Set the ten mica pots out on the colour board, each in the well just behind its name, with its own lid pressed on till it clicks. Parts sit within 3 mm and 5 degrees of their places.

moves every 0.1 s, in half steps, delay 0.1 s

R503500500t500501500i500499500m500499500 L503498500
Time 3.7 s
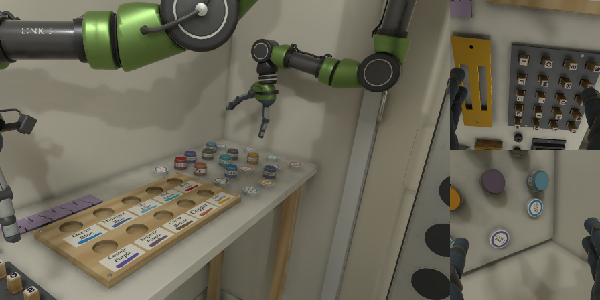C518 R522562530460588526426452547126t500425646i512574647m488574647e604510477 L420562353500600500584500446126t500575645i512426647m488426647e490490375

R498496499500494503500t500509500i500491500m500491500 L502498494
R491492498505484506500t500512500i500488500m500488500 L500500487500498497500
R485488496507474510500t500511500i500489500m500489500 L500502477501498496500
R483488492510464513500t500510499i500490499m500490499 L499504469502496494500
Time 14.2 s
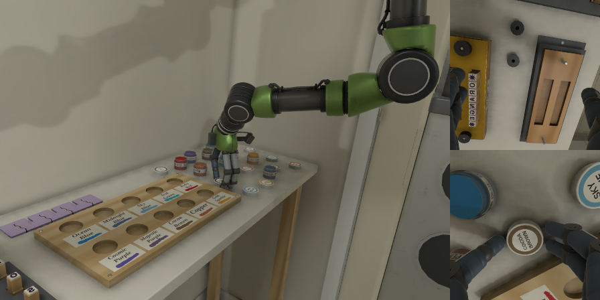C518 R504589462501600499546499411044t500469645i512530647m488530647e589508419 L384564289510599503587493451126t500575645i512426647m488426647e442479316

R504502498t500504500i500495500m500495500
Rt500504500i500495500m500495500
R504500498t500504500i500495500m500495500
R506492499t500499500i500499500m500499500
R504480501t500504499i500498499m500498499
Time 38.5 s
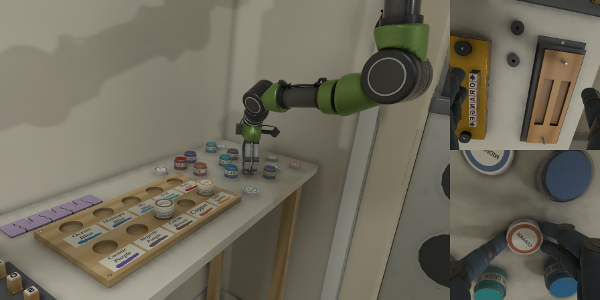C518 R523589490500600499512499401036t500471646i512525647m488524647e582508413 L384564289510599503587493451126t500575645i512426647m488426647e442479316

R484428495t500512497i500491498m500492498
R458412486m500491498
R433412476t500510497i500490498
R406426468
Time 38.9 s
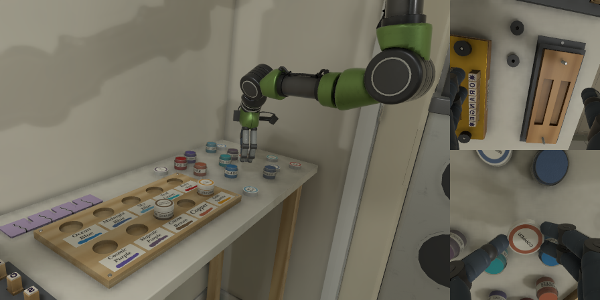C518 R519577488500600499512499401034t500473645i512525647m488524646e584508412 L385564289510599503587493451126t500575645i512426647m488426647e442479316

R388446462
R379468458
R380486459497498500500
R404504467
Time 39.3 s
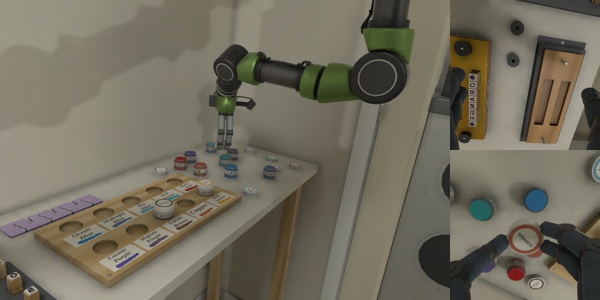C518 R502568482500600499512499401034t500473645i512525647m488524647e578510421 L384564289510599503587493451126t500575645i512426647m488426647e442479316

R435516476
R467516487
hold
hold
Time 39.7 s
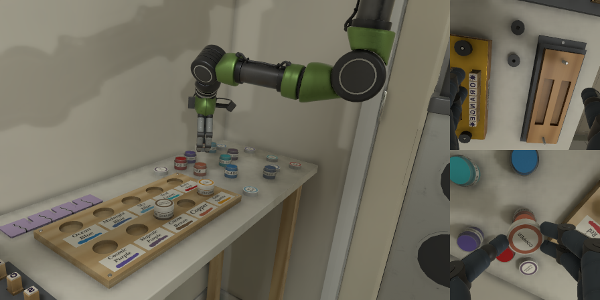C518 R488570477501600498513498401034t500473645i512525647m488524647e570510426 L384564289510599503587493451126t500575645i512426647m488426647e442479316

hold
R503500500
R503504500
R502526501
R500548503499500502500
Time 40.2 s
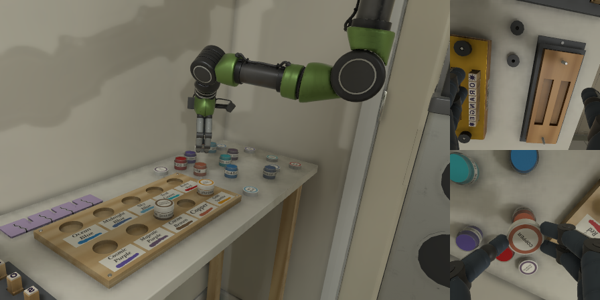C518 R488571477500600498513498401034t500473645i512525647m488524647e570510426 L384564289510599503587493451126t500575645i512426647m488426647e442479316

R500560503
R502554501
R502544501500500503500
R504532501
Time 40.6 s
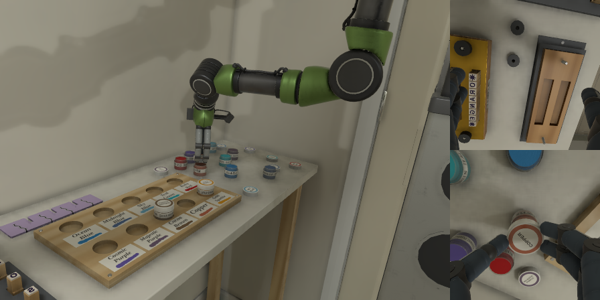C518 R488579477500600497513497401034t500473645i512525647m488524647e568510426 L384564289510599503587493451126t500575645i512426647m488426647e442479316

R504518501
hold
R503504500
hold
